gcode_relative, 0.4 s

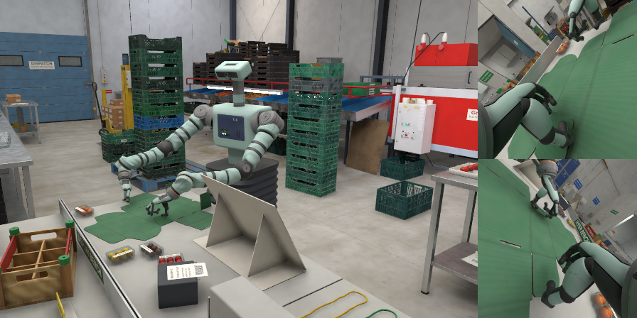R 626 -179 25, 11 14 -98, 59 79 18, 22, tips 13 15 91, 13 63 91, 5 36 63. L 630 39 12, 14 -10 -99, -81 56 -17, 21, tips 13 -16 90, 14 -63 91, 5 -36 62. Base. Camera 1588 1293 655, -75 -62 -24, -64 77 1

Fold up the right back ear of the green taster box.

T1 G91 G1 X-0.1 Y-12.7 Z-22.7 A0.0 B0.2 C2.1 S22.1
T2 G91 G1 X0.0 Y0.0 Z0.0 A0.0 B0.0 C0.0 S23.4
T2 M100 (thumb) 0.4 0.9 0.8
